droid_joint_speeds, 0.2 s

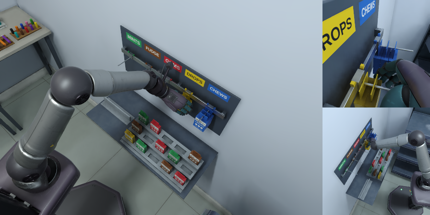R joints 36 40 16 89 103 -42 -32, 597 -347 315, 51 -14 -85, -28 -96 -1, 67, tips 15 6 125, 22 88 126, 4 88 125, -12 85 122, -28 87 109. Torso joints 792. Base. Camera 6 -471 1144, 52 20 -83, 42 -91 4

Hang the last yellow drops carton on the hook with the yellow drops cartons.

[0.00, 0.00, 0.00, 0.00, 0.00, 0.00, 0.00, 0.30, 0.000, 0.005, 0.000, -0.005, -0.003, 0.000, 0.000, -0.008, 0.000, 0.000, 0.000, 0.000, -0.002, 0.004, 0.000, 0.000, 0.000, 0.000, 0.00]
